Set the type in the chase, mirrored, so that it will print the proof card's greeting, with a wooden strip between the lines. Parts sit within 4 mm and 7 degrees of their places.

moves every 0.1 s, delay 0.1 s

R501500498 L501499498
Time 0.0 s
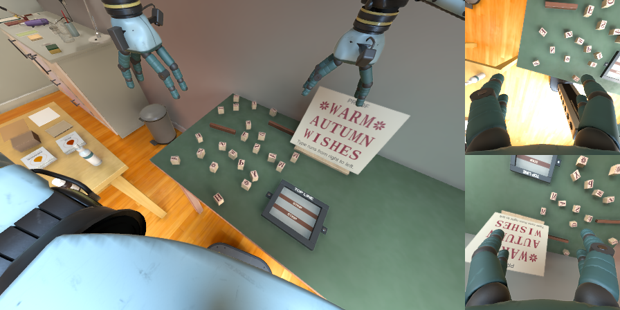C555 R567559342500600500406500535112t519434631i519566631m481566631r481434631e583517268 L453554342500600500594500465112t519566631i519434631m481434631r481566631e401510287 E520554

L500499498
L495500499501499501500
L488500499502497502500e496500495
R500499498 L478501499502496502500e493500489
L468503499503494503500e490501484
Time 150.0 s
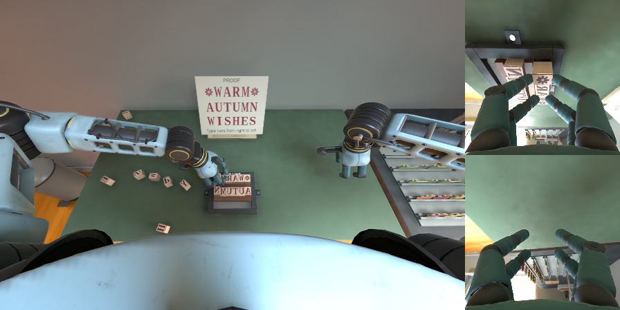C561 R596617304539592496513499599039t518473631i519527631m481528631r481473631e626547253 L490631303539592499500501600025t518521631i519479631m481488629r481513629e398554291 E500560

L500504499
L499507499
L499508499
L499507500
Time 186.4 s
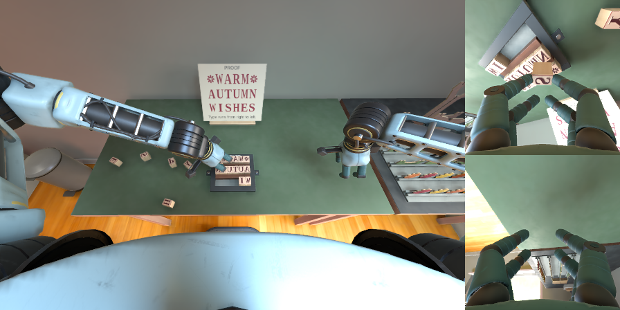C561 R596618305539592496513499599039t518473631i519527631m481528631r481473631e626547254 L491621313527592528430499571025t518521631i519479631m481488629r481512628e407537296 E500560

L535505470499551499500
L529510475500542499500
L522513480500532499500
L513511487500520499500
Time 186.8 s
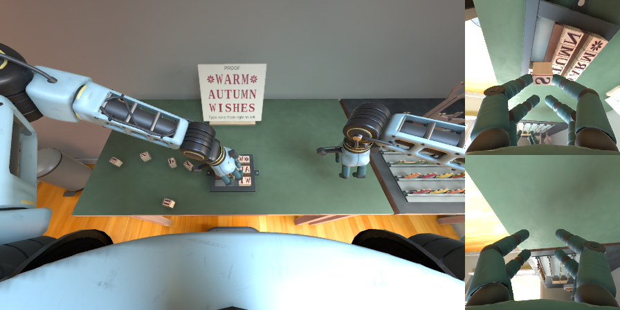C561 R596618305539592496513499599039t518473631i519527631m481528631r481473631e626547254 L504623302538592507483500599025t518521631i519479631m481488629r481512628e415537300 E500560

hold
hold
hold
hold
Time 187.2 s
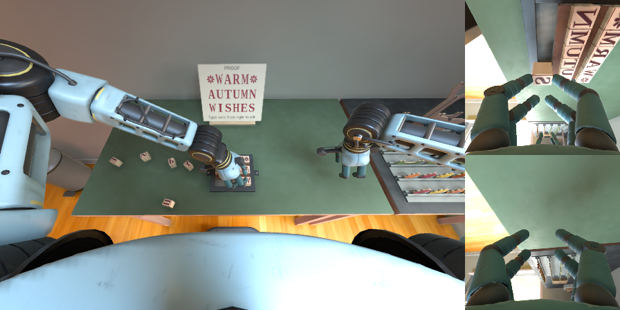C561 R596618304539592496513499599039t518473631i519527631m481528631r481473631e626547253 L507626299539592500501500600025t518521631i519479631m481488629r481512628e418538301 E500560

L498507501
L497514502
L497517502e504507502
L498516501501500500500
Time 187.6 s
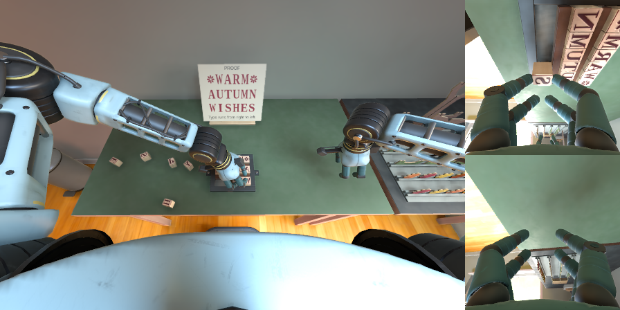C561 R596618305538592496513499599039t518473631i519527631m481528631r481473631e626547253 L507628300539592500500500600025t518521631i519479631m481488629r481512628e418540302 E500560

L499510501
L500505501
L500502501
L499502501
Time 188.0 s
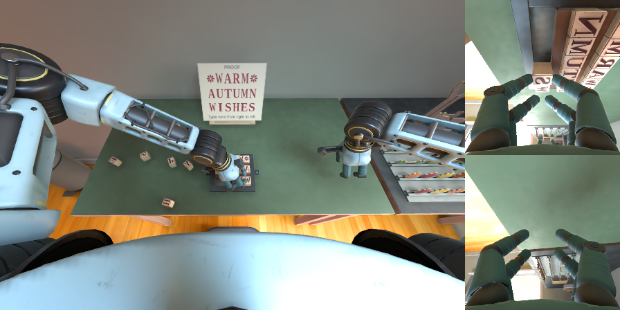C561 R596617304538592496513499599039t518473631i519527631m481528631r481473631e626547253 L507631301539592501500499600025t518521631i519479631m481488629r481512628e420540302 E500560

L499505501
L500507500
L501508499
L501506498
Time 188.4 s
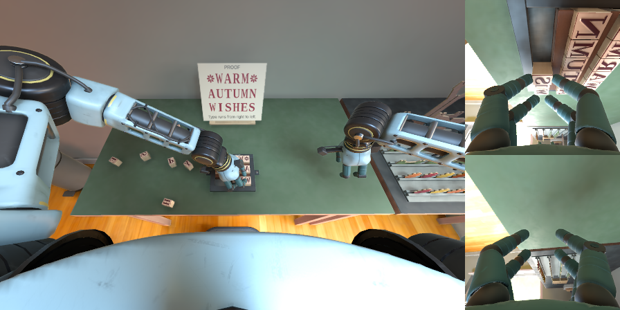C561 R596617305539592496513499599039t518473631i519527631m481528631r481473631e626547253 L507633301539592500500499600025t518521631i519479631m481488629r481512628e420541303 E500560

L501505498
hold
L500502499
hold
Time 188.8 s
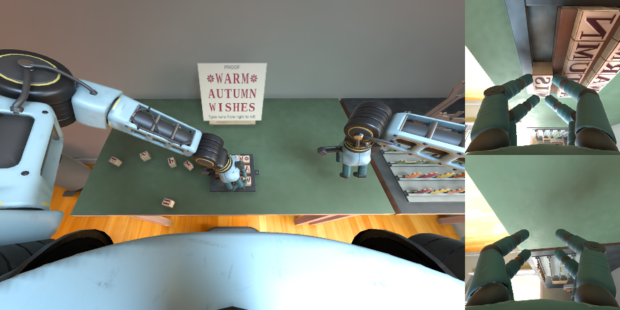C561 R596617304539592496513499599039t518473631i519527631m481528631r481473631e626547253 L507635301539592501500499600025t518521631i519479631m481488629r481512628e421543303 E500560

hold
Lt500495498i500507498
Lt500498500i500502500
Lt500501500i500499500m500499500r500501500
Lt500504500i500497500m500497500r500503500
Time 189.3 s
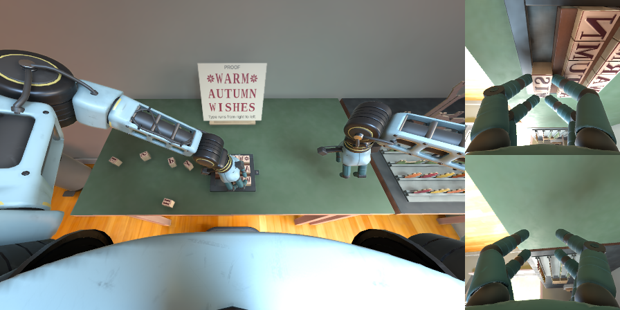C561 R596617305539592496513499599039t518473631i519527631m481528631r481473631e626547253 L507635301539592501500499600026t518520631i519478631m481488629r481512628e421543303 E500560

Lm500496500r500504500
hold
Lt500504501
Li500501500
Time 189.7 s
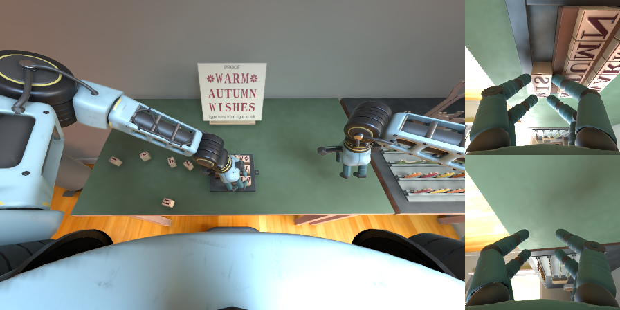C561 R596617305539592496513499599039t518473631i519527631m481528631r481473631e626547253 L507635301539592501500499600030t518521630i519475631m481484629r481515628e421543303 E500560

L499499499t500505501
L499495499t500505501
L499490499t500506501
L499482499
L499477499500498500500t500508501i500496500m500493501r500507501
